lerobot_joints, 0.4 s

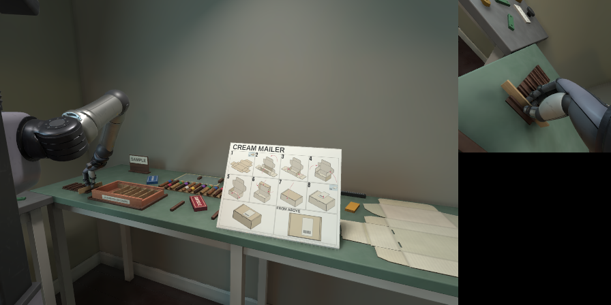R joints 117 16 26 92 18 -12 -83, 530 -18 28, 0 0 -100, 50 86 0, 4, tips 13 31 104, 20 48 105, 5 47 105, -8 34 55. Torso joints 794. Base. Camera -627 -513 411, 97 -14 -20, -14 -99 1
{"j1.pos": 116.9, "j2.pos": 16.1, "j3.pos": 25.6, "j4.pos": 92.0, "j5.pos": 17.9, "j6.pos": -11.9, "j7.pos": -83.2, "grip.pos": 4, "thumb_x.pos": 12.7, "thumb_y.pos": 31.3, "thumb_z.pos": 104.5, "index_x.pos": 20.3, "index_y.pos": 47.5, "index_z.pos": 105.2, "middle_x.pos": 5.3, "middle_y.pos": 47.5, "middle_z.pos": 105.4, "ring_x.pos": -8.5, "ring_y.pos": 33.9, "ring_z.pos": 55.3, "t1.pos": 793.7, "forward.pos": 0.0, "left.pos": 0.0, "turn_left.pos": 0.0}

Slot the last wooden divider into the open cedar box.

{"j1.pos": 116.4, "j2.pos": 16.2, "j3.pos": 25.8, "j4.pos": 91.8, "j5.pos": 17.8, "j6.pos": -11.7, "j7.pos": -83.4, "grip.pos": 0, "thumb_x.pos": 13.1, "thumb_y.pos": 36.4, "thumb_z.pos": 102.9, "index_x.pos": 19.9, "index_y.pos": 43.5, "index_z.pos": 104.9, "middle_x.pos": 5.3, "middle_y.pos": 43.5, "middle_z.pos": 105.0, "ring_x.pos": -8.5, "ring_y.pos": 33.9, "ring_z.pos": 55.4, "t1.pos": 793.6, "forward.pos": -0.2, "left.pos": -0.1, "turn_left.pos": 0.0}
